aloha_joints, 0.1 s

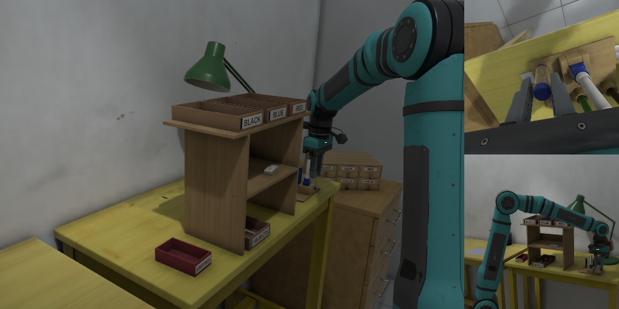R joints 3 10 104 0 66 -46, 733 -38 59, 0 1 -100, -68 74 1, 25. Camera -338 393 451, 95 -14 -29, -14 -99 4
[0.059, 0.181, 1.807, 0.007, 1.152, -0.802, 0.22]

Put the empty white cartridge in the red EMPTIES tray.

[0.060, 0.181, 1.808, 0.008, 1.155, -0.804, 0.31]
